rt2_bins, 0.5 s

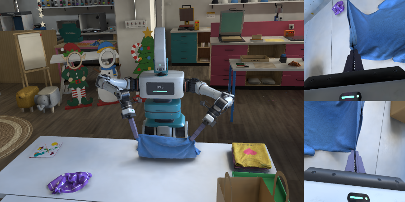R 635 -79 951, 38 34 -86, 91 0 41, 3. L 635 244 949, 32 -61 -72, -91 0 -40, 3. Base. Camera 2067 277 1725, -92 -16 -35, -16 99 -4

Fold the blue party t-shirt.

0 124 129 128 128 128 128 243 124 128 128 128 128 128 246 130 128 128
